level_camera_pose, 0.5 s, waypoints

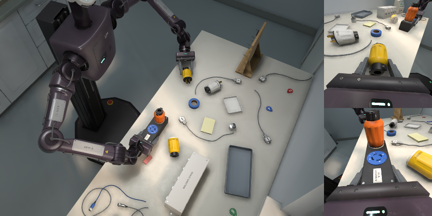R -59 1336 654, 46 45 77, 86 1 -51, 71. L 148 1336 1073, 7 44 -90, -100 0 -8, 55. Base. Camera 1363, 0 85 52, 100 0 0
R485834414546545577586501449071 L537834518507544410400500492055 B500500500

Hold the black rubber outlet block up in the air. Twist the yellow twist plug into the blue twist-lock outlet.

R486819414546545577586501448061 L537815517507544410400501492045
